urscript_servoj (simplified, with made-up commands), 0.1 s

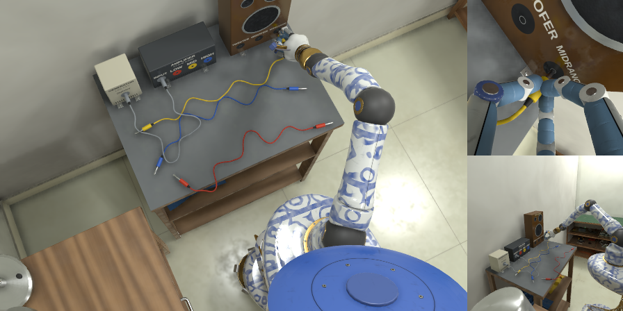R joints 35 53 25 92 -32 -11 62, 743 -135 58, 79 7 -60, 38 -84 40, 2, tips 0 -12 145, 2 1 141, -10 7 145. Torso joints 552. Base. Camera -1 332 1570, 27 -11 -96, -36 -93 0
servoj([0.6070, 0.9248, 0.4323, 1.6130, -0.5655, -0.1983, 1.0781])
rq_move(251)
set_thumb([0.000, -0.012, 0.145])
set_index([0.002, 0.001, 0.141])
set_middle([-0.010, 0.007, 0.145])
set_torso([0.552])
set_base([0.000, 0.000, 0.0000])

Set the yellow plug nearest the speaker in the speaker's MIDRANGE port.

servoj([0.5986, 0.9403, 0.4355, 1.5835, -0.5655, -0.1880, 1.0781])
rq_move(255)
set_thumb([0.000, -0.002, 0.140])
set_index([-0.001, 0.000, 0.139])
set_middle([0.001, -0.001, 0.139])
set_base([0.000, 0.000, -0.0001])
